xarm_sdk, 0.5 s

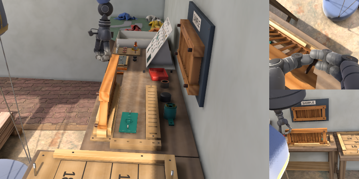R 681 71 160, -4 -16 -99, -49 86 -13, 0, tips 0 -13 159, 15 0 156, -15 13 161. Base. Camera 909 -1468 698, -3 91 -41, 100 5 4
arm.set_servo_cartesian([681.4, 71.3, 159.9, -172.8, -6.4, -151.2])
arm.set_gripper_position(0)
arm.move_thumb(0.0, -13.1, 158.5)
arm.move_index(15.2, -0.2, 155.5)
arm.move_middle(-15.2, 12.7, 160.5)
base.move(0.0, 0.0, 0.0)

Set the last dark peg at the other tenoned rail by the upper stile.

arm.set_servo_cartesian([685.1, 71.5, 160.0, -172.8, -6.4, -151.2])
arm.move_thumb(0.0, -1.2, 151.4)
arm.move_index(15.2, -2.7, 153.9)
arm.move_middle(-15.2, -3.9, 150.9)
